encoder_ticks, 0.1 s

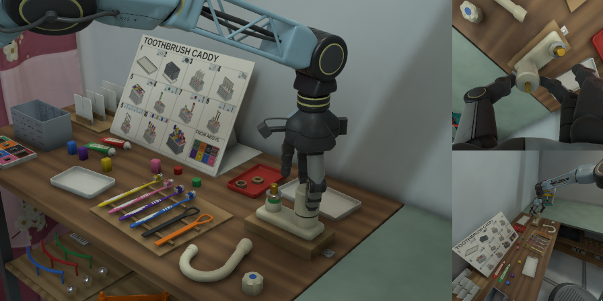R joints 38 64 46 67 135 -65 118, 881 -228 125, 2 0 -100, 34 94 1, 42, tips 0 -34 175, 30 94 176, 0 31 178, -30 94 176. Torso joints 550. Camera 347 -1058 683, 36 83 -44, 92 -40 0
2483,2777,2572,2813,3583,1309,3390,42,0,-34,175,30,94,176,0,31,178,-30,94,176,550

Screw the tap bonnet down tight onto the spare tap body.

2482,2775,2572,2813,3579,1306,3380,37,0,-34,175,30,94,176,0,31,178,-30,95,176,550
